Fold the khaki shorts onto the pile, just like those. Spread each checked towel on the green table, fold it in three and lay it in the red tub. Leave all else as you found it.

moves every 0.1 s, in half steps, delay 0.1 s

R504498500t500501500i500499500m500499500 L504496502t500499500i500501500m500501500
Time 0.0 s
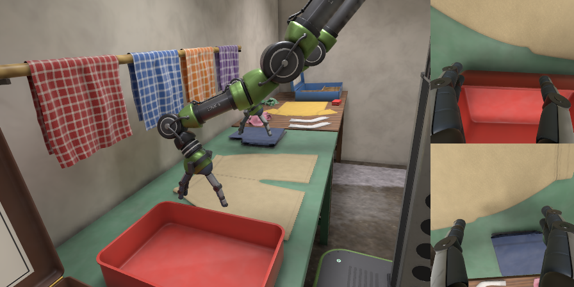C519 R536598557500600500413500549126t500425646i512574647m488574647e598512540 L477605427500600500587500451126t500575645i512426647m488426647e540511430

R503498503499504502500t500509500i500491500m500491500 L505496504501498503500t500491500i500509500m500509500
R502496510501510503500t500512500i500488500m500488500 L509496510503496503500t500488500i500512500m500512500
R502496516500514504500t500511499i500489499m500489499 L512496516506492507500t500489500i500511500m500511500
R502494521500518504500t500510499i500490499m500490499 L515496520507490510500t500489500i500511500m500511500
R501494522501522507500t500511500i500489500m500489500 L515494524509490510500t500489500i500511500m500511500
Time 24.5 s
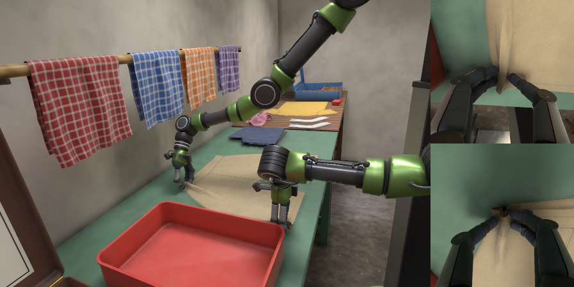C519 R454625492500600501547499589016t500486645i512519646m488519646e539539482 L535625417500600500546500589015t500518645i512485647m488486647e603561360

R507504505t500505500i500495500m500496500 L507504503t500496501i500506500m500505500
R507504505t500506500i500495500m500496500 L507506503t500496501i500506500m500505500
R507504505t500506500i500495500m500496500 L507506503t500495500i500506499m500506499
Rt500506499i500495500m500496500 Lt500494500i500507499m500506500
R505504502t500501499i500494500m500495500 L504506500t500494500i500507499m500506500
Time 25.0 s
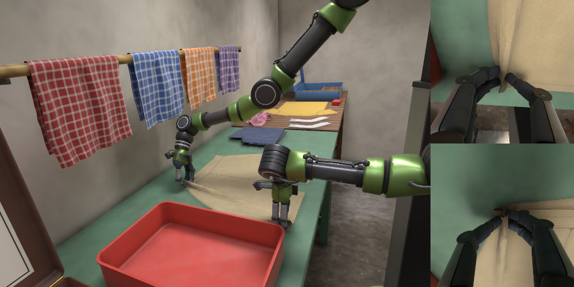C519 R455625493500600501547500589006t500492646i512515647m488515647e539539482 L536625418500600500546500589004t500512646i512490647m488492647e603561360

Ri500494499m500495500 Lt500500499i500507499m500506500
Ri500498499m500494500 L503506497t500498499i500503499m500505499
Rm500494499 Lt500486494i500512495m500511495
Ri500498499m500498499 Lt500474487i500520490m500518490
Rt500513494i500489496m500490496 Lt500468480i500526485m500524485
Rt500524487i500481492m500482492 L503504497
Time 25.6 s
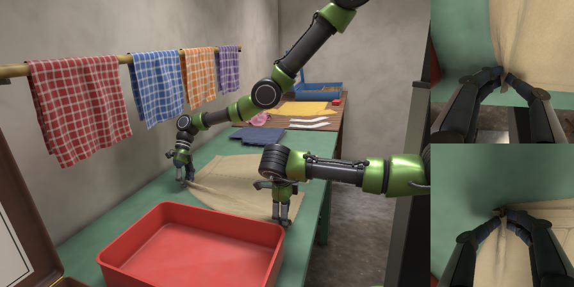C519 R455625494500600501547499589003t500492645i512512647m488511647e540539482 L536625418500600500546500589000t500510645i512494647m488496647e603561360

Rt500530480i500475488m500475488 Lt500470481
Rm500476488
Lt500470482
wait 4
R503494497e497490501 L503494497e500492500
R503478497e497474503 L503480497e500476500
R503460499e497456503 L503460497e500458500
R501444498e497444503 L503448497e497446501
R503444499e495442502 L503448497e497446501
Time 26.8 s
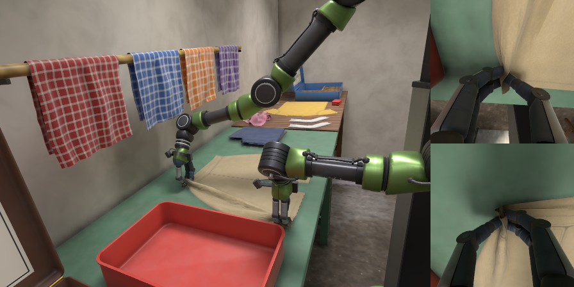C519 R455622493500600500547499589001t500493645i512512646m488511646e540534482 L536622418500600500546500589000t500510645i512495647m488496646e603556360

R503458499e495454502 L503460497e497460501
R503476499
hold
hold
hold
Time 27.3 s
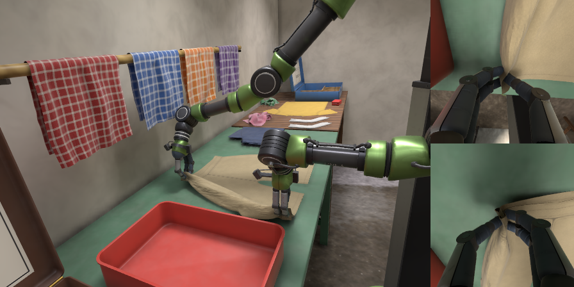C519 R455616493500600500547499588001t500493645i512512646m488511646e540529482 L536616418500600500546500589000t500510645i512495647m488496646e603551360

hold
hold
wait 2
R503496499499500502500 L504494500
R503494499 L505486502502500501500
R504492500498500504500 L507480505
